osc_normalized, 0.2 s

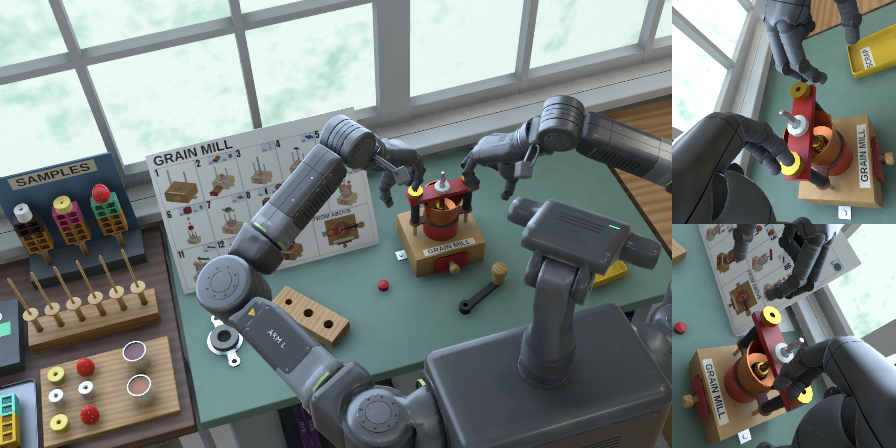R 487 -128 224, 0 0 -100, 73 68 0, 46, tips 15 16 125, 23 77 126, 6 77 126, -10 40 66, -21 39 59. L 523 32 234, -1 -1 -100, -49 87 0, 46, tips 15 -16 124, 24 -77 125, 6 -78 125, -10 -40 66, -21 -39 60. Base. Camera -461 348 1387, 63 -12 -77, -27 -96 -7

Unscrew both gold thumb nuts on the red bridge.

[0.101, 0.020, 0.061, -0.002, -0.004, -0.225, 0.03, 0.000, 0.000, 0.000, 0.000, 0.000, 0.000, 0.000, 0.000, 0.000, 0.000, 0.000, 0.000, 0.000, 0.000, 0.000, 0.073, -0.100, 0.030, 0.009, -0.005, -0.129, 0.04, 0.000, 0.000, 0.000, 0.000, 0.000, 0.000, 0.000, 0.000, 0.000, 0.000, 0.000, 0.000, 0.000, 0.000, 0.000, 0.000, 0.000, 0.000]
